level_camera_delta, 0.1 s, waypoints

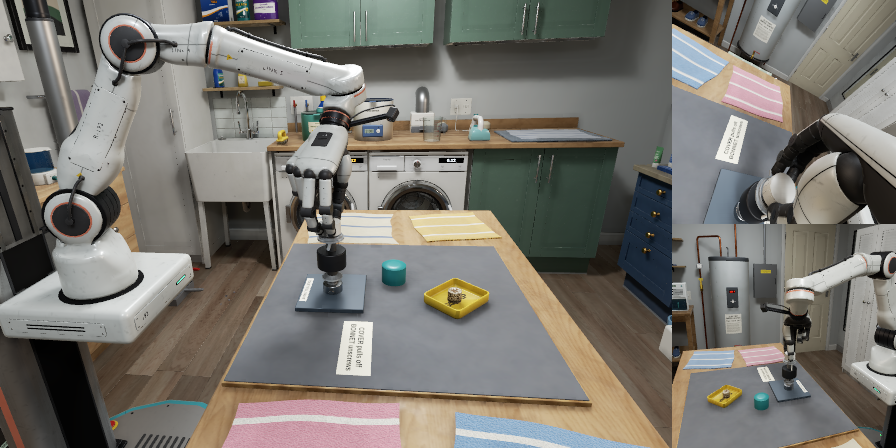R -20 290 782, 1 100 0, -44 0 -90, 33, tips 17 38 177, 35 92 178, 8 94 178, -14 61 79, -31 59 72. Camera 1331, -1 35 94, 100 3 0

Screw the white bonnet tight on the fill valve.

R497504501501531503484t507533490i497485495m500487495r499500500l501500500
